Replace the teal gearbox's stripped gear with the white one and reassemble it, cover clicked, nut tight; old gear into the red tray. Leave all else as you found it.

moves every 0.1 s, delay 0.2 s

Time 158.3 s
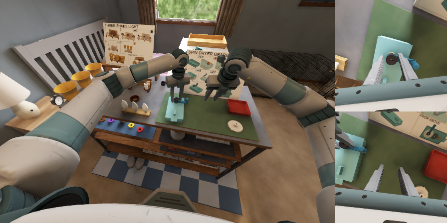C549 R562608368500594534600500500043e631575305 L517626384499600500599500517042e441572347

L499500499499574500500
L499500499500574500500
L499500499500575499500
L499500499500575499500
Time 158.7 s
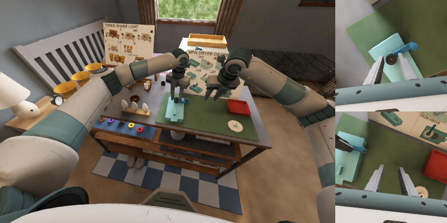C549 R562608368500594534600500500043e631575305 L517626384499600500580501440042e441569348

L499500499500574500500
L500500499500574500500
L500500499500574500500
L499500499499574500500
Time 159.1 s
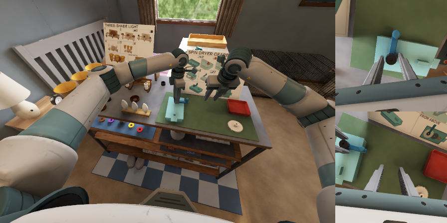C549 R562608368500594534600500500043e631575305 L517626384500600501510501400042e440566348

L499500499500574500500
L499500499500574500500
L499500499500574500500
L499500499500574500500
